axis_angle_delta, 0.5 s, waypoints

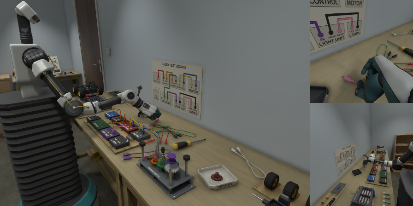R 584 -468 44, 44 26 -86, 51 -86 0, 8, tips 17 30 106, 18 64 108, 6 43 74, -10 40 66, -21 39 60. Base. Camera -88 -1488 533, 53 79 -31, 83 -56 -3

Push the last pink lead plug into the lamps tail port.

position: 3.3 1.8 -4.0; rotation: 0.03 -0.13 -0.99 3.8; gripper: 0.8; thumb: 0.0 0.0 0.0; index: 0.0 0.0 0.0; middle: 0.0 0.0 0.0; ring: 0.0 0.0 0.0; little: 0.0 0.0 0.0
base: 0.0 0.0 0.0
